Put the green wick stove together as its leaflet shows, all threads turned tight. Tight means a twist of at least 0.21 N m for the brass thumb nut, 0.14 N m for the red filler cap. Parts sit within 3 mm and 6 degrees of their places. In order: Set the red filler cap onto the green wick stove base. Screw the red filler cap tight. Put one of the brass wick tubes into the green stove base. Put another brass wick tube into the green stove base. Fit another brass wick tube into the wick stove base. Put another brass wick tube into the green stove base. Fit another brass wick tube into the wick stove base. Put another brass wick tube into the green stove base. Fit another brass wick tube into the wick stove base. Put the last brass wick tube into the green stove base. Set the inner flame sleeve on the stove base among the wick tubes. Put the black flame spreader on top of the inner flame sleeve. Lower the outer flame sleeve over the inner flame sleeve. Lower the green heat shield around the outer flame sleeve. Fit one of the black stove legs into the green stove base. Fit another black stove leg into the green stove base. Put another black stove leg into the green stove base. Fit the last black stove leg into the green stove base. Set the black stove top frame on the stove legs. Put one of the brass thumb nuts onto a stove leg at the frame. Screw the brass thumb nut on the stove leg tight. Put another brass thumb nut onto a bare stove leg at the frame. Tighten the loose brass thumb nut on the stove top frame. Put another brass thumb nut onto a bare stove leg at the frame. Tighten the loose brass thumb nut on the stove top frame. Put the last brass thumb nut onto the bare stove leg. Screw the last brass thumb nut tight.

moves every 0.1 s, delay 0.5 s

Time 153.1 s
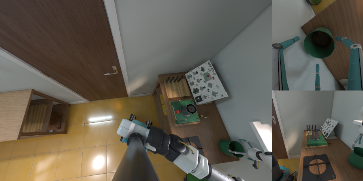C568 R726749213522598503440511580148t500419699i569540700m430540700e633640181

hold
R498501500
Rt500504500i498499500m502499500
Rt500509500i493496500m507496500
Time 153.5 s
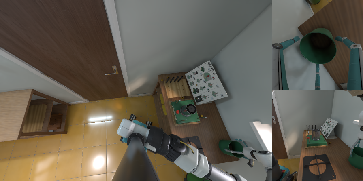C568 R727757214522598503440511579148t500419699i569540700m430540700e634642183

Rt500513500i490494500m510494500
Rt500506500i491495500m509495500
Rt500501500i501501500m504498500
Rt500509501i490494501m509495501
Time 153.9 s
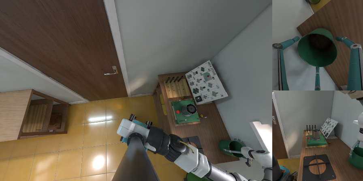C568 R727759213522597503440511580148t500419699i569540700m430540700e635644184

Rt500519501i479487501m519489501
Rt500525500i469481500m529483500
R497496501m529482500
R495488501i470481500
R490479500
R475470498e486481481
R458464497e478472472
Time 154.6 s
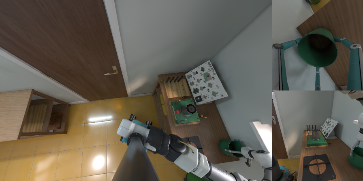C568 R727759213522597503440511580129t500431699i562537699m439536700e635644184

R449458499
R450452503
R461444513
R472439523
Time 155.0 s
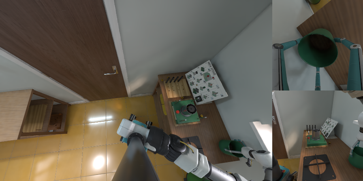C568 R726757214522597503440511580127t500432699i562537699m440536700e634642183

R479438534
R481440541e496484503
R479445548
R477450552
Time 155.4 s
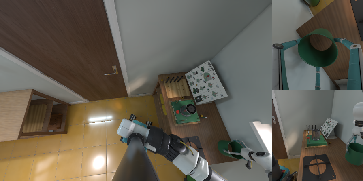C568 R713745213523597503441511580127t500432699i562537699m440536700e626630173

R474456556
R473461559
R471466562
R469470562e516503519
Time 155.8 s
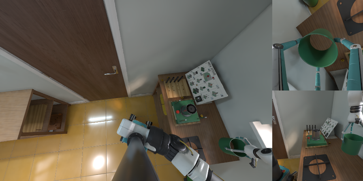C568 R705727222523597503441511580127t500432699i562537699m440536700e620620171

R466474563
R463477562
R460481561
R457484560
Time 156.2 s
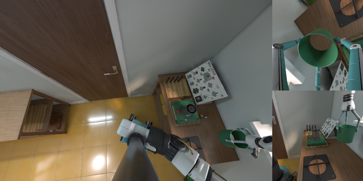C568 R697712239522597503441511580127t500432699i562537699m440536700e621616174

R453487558
R449489555
R445491551
R442493548501499500500
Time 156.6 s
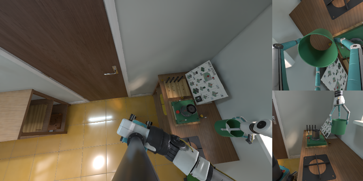C568 R687704259522597503441511580127t500432699i562537699m440536700e626616181

R439495543
R436498540
R434505535
R436516530
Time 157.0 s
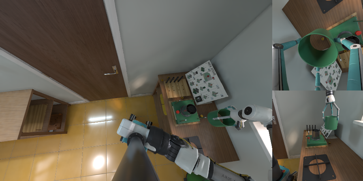C568 R673700277522597503441512580127t500432699i562537699m440536700e633619190

R450535521
R467551513
R484562506
R493563501t500521501i471481500m527482500
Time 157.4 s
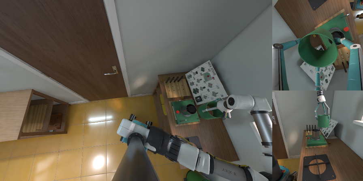C568 R652699293523597503440512579127t500432699i562537699m440536700e637616204

R497553499
R497539499
R498522499t500522500i470481500m528481500
hold
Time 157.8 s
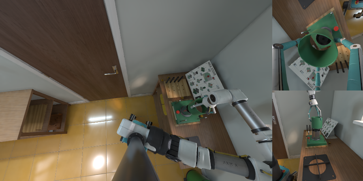C568 R639708299523597503440512579127t500432699i562537699m440536700e638611213

hold
hold
hold
R498508499
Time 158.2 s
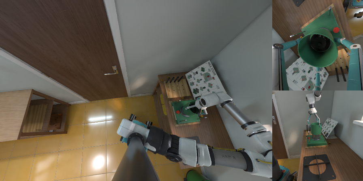C568 R637728299522597503440511579127t500432699i562537699m440536700e640616221

R498518499
R498528498
R498532499
R498529499
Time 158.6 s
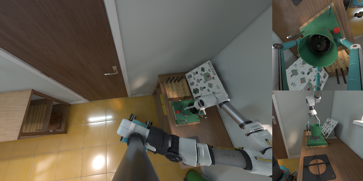C568 R637729299522597503440511579127t500432699i562537699m440536700e641616221

R498523499t500521501i471481500m528482500
R498517500
R498513499
R498508499
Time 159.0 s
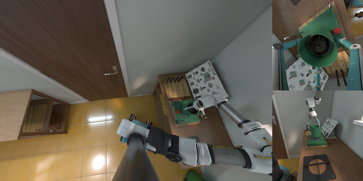C568 R637734299522597503440511579127t500432699i562537699m439536700e641617223

hold
Rt500522500i470480500m529482500
hold
R498499500
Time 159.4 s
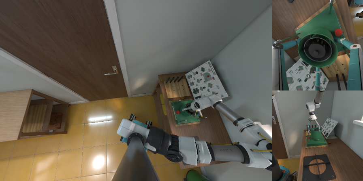C568 R637743299522597503440511579127t500432699i562537699m440536700e642619228

hold
hold
Rt500511501i485490501m514491501
R499499499t500501500i500500501m500500501
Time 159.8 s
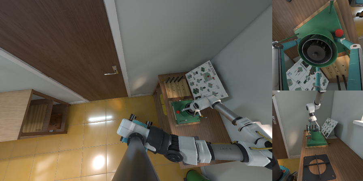C568 R637745299522597504440511579127t500432699i562537699m440536700e643620229

Rt500499500i501500500m499500500
Rt500499500i501500500m499501500
Rt500498500i501500500m499501500
Rt500498500i502501500m498501500
Rt500491500i506503500m494503500
Rt500493500i505502500m496501500
Ri502500500
Ri499498500
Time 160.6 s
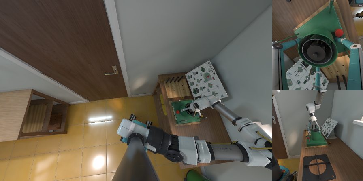C568 R637746299522597504440511579133t500429699i564538699m437538700e643620229

R498493500
R498483500
R498468500
R499454499
R499449499e496495470
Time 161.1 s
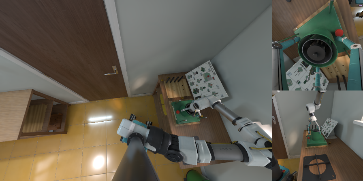C568 R637746299522597503440511579144t500422699i569540700m433539700e643620229

R498455499
R498468499
R498482500
hold
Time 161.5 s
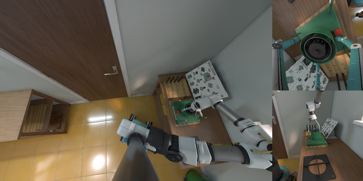C568 R637738299522597504440511579143t500422699i568539700m433539700e642618225

hold
hold
hold
B502502497
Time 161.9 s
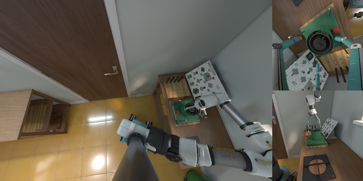C568 R637726299522597504440511579143t500422699i568539700m433539700e641616219

B506507487
B513513472
B521520458
B528526446
B532530436
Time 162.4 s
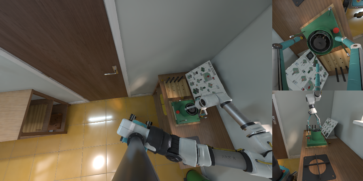C568 R637726299522597503440511579143t500422699i568539700m433539700e641616219

B536533429
B538534426
B538533426
B536531429
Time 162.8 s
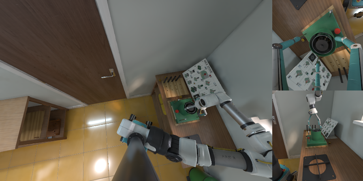C568 R635726300522597504440510579143t500422699i568539700m433539700e637615220

B532529435
B528526445
B522521456
B515514469
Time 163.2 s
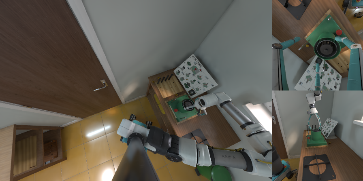C568 R636726299522597504440511579143t500422699i568539700m433539700e640616220

B507507484
hold
hold
hold
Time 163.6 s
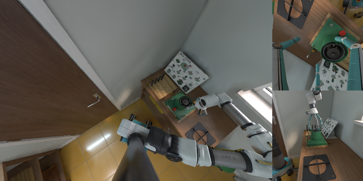C568 R638726298522597504440511579143t500422699i568539700m433539700e642617218

hold
hold
hold
hold
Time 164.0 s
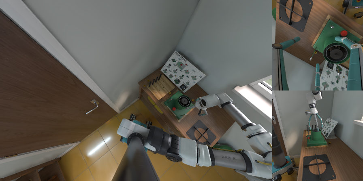C568 R639726298522597504440511579143t500422699i568539700m433539700e643617217

hold
hold
R498497500t500502501m499500500
R496489502500500503500t500508501i495497500m504497500
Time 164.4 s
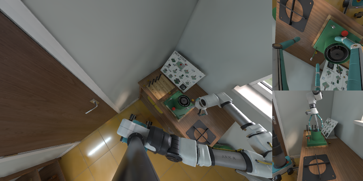C568 R637726299522597504440511579143t500422699i568539700m433539700e640616219

R494478505499500507500t500513500i490495500m509494500
R492464509498500513500t500511500i489494500m509495500
R491455512498500516500t500511500i489494500m510495500
R491456512498500516500t500512500i490494500m510495500
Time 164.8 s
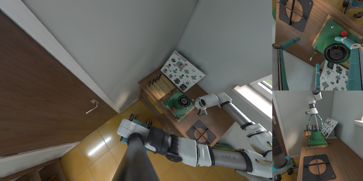C568 R637726299522597503440511579143t500422699i568539700m433539700e640616219

R492464510498500513500t500511500i490494500m510494500
R494477506t500512500i489494500m510494500
R496487503t500512500i489494500m510494500
Rt500512500i490494500m510494500
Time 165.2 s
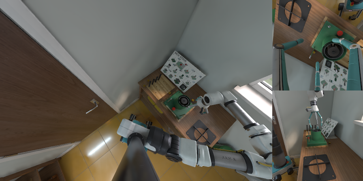C568 R634717301511599502439506579115t500437700i555532699m443533700e640616217

Rt500512500i490494500m510494500
Rt500512500i490494500m510494500
Rt500512500i490494500m511494500
Rt500513500i490494500m511494500
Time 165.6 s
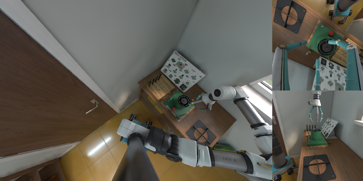C568 R632708303500600500439500579083t500454700i541524699m457525700e640614217

Rt500506500i489494500m511494500
Rt500504500i495498500m505497500
R499500499i496498500m505497500
Rt500506498i495497498m506496498
